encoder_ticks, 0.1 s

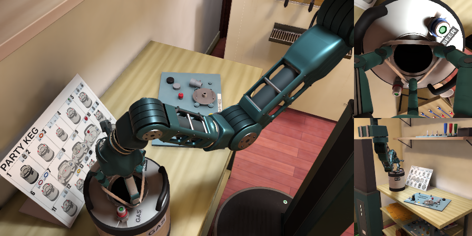R joints -39 41 89 -18 -94 -158, 518 309 1054, 0 0 -100, -99 -16 0, 83, tips 0 -50 152, 43 25 152, -43 25 153. Torso joints 743. Base. Camera 321 665 1705, 14 -67 -73, -98 -20 0
1607,2516,3058,1840,981,252,83,0,-50,152,43,25,152,-43,25,153,743,0,0,2048

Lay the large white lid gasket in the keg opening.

1607,2510,3054,1840,992,256,87,0,-52,153,44,26,152,-46,27,153,743,0,0,2048
